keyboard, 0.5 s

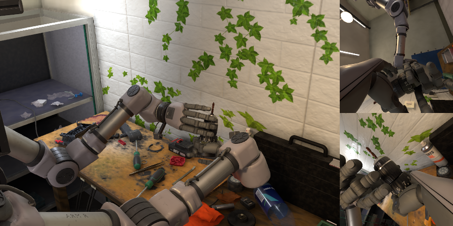R 40 538 908, -94 7 35, 35 29 89, 0, tips 29 59 104, 26 108 122, 5 32 95, -11 54 122, -40 102 103. L 98 483 910, 96 20 -17, 8 42 90, 96, tips 15 13 123, 25 -98 125, 5 -99 125, -16 -107 122, -40 -102 103. Base. Camera 1462, -1 43 90, 100 3 0

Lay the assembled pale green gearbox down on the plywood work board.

L> a5 f11 s4 i1 q11 j10
